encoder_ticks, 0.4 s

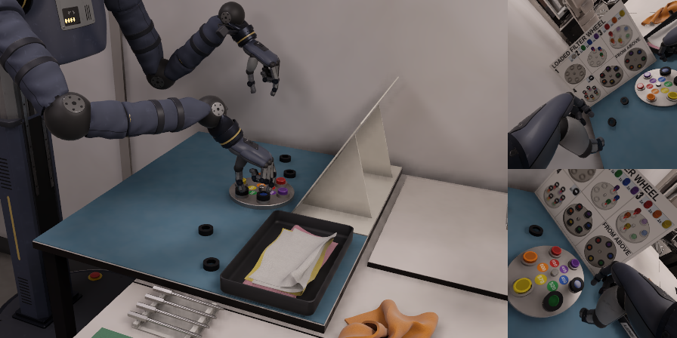R joints 49 14 -73 76 25 -55 43, 585 24 63, 1 0 -100, 92 40 0, 31, tips 15 15 124, 15 78 125, 7 44 74, -10 41 66, -21 39 59. L joints 8 21 11 124 24 -96 4, 475 327 209, 0 0 -100, -100 -1 0, 27, tips 15 -18 125, 15 -76 126, 6 -43 74, -10 -40 66, -22 -39 59. Torso joints 770. Base. Camera 1059 -1116 670, -35 84 -41, 92 40 2
2600,2203,1218,2911,2337,1418,2536,31,15,15,124,15,78,125,7,44,74,-10,41,66,-21,39,59,2134,2292,2173,3455,2317,960,2090,27,15,-18,125,15,-76,126,6,-43,74,-10,-40,66,-22,-39,59,770,0,0,2048

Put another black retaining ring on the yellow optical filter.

2570,2308,1224,3030,2322,1397,2580,31,15,14,124,15,78,125,7,44,74,-10,41,66,-21,39,59,2134,2292,2173,3455,2316,961,2090,27,15,-18,124,15,-76,126,6,-43,74,-10,-40,65,-21,-39,60,770,0,0,2048
